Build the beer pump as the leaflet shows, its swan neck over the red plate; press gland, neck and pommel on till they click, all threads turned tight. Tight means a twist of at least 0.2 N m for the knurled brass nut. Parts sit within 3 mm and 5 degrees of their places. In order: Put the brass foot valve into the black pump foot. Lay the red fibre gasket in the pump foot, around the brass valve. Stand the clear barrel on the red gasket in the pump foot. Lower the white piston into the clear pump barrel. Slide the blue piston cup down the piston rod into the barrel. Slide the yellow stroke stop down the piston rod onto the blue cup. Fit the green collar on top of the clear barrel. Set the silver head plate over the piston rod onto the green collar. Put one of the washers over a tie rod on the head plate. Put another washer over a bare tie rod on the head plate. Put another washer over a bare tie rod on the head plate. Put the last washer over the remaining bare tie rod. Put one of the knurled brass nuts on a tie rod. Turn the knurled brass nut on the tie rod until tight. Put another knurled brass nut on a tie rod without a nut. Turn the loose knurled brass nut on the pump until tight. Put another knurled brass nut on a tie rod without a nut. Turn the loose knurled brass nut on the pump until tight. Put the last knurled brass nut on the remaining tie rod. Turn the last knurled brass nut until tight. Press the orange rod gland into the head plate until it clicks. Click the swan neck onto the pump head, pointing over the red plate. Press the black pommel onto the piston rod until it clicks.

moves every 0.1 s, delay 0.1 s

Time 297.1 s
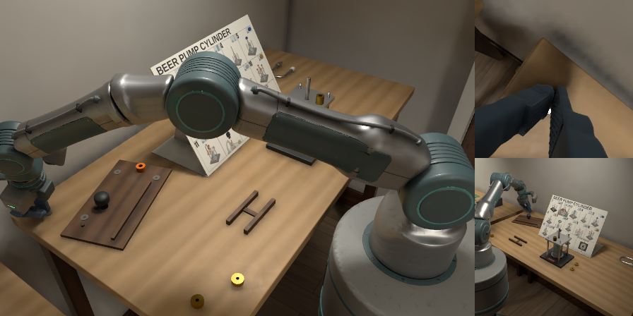C539 R388671417481593530527475593003e490578389

R516489497492499495500
R516492497492499495500
R510495497495499496500
hold
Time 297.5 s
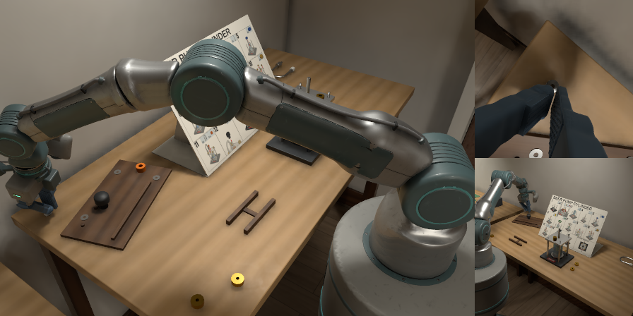C539 R394668416487597520524483595003e492575392

hold
R502499500
hold
R503498500500502501500
R506496497498509502500
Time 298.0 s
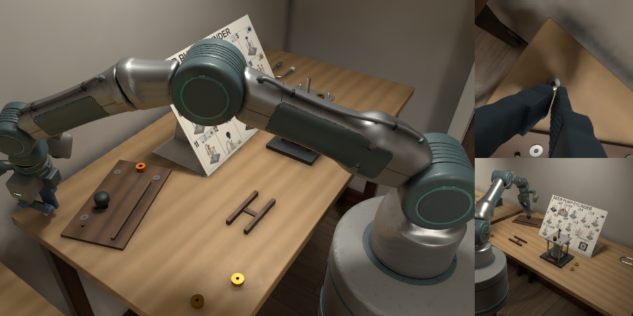C539 R394668416488597520524483596003e492575392

R510494493496518504500
R515493490494528506500
R517493488492535508500
R517494489491539508500
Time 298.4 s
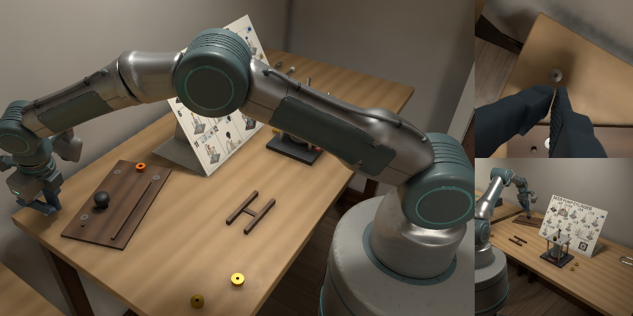C539 R398666413487598518553492584003e496567391

R515495490491540507500
R513496492490541507500
R510496493490541507500
R508497495490541506500
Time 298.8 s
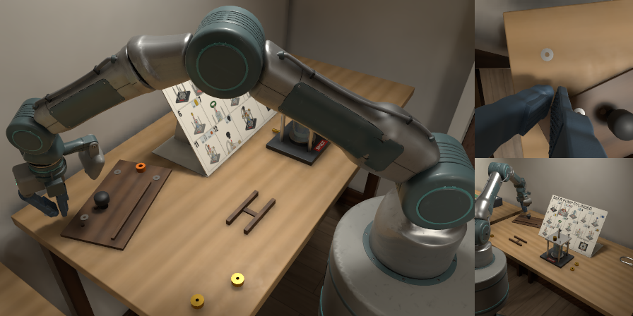C539 R404665409485598512591509540003e500560390

R506498496490540505500
R504499498489540505500
R501499500489541505500
R499499501489541504500
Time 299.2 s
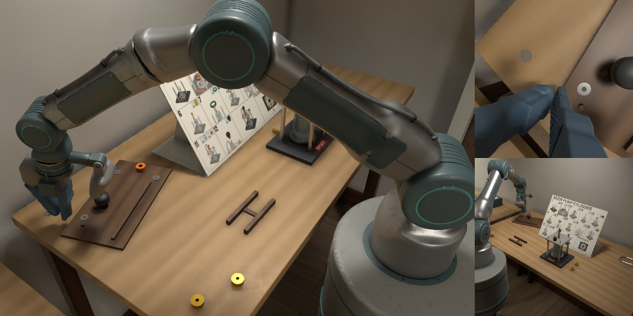C539 R405665408483598507596519481003e501559392

R497500502489541503500
R494499505489541503500
R492500506489541502500
R490500507488540502500
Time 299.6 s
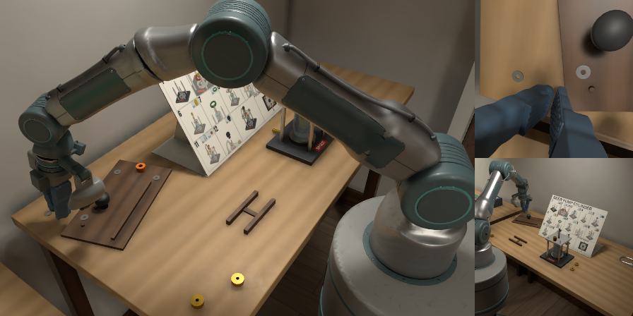C539 R403665409481598503567515428003e500561394

R487500509488540502500
R485500511488541501500
R483502512488541500500
R481503513488539500500
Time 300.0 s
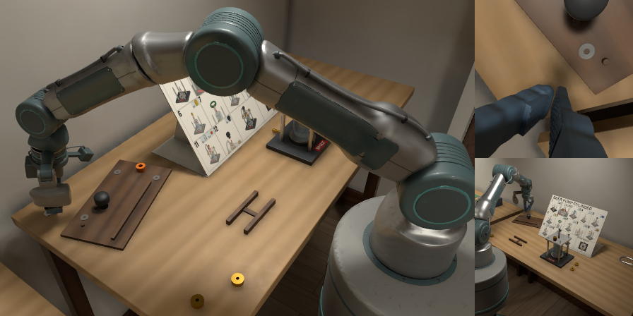C539 R397666413480598497515500401003e496569398

R481502514489537500500
R484501513491531500500
R487500510493523500500
R493500505496512500500
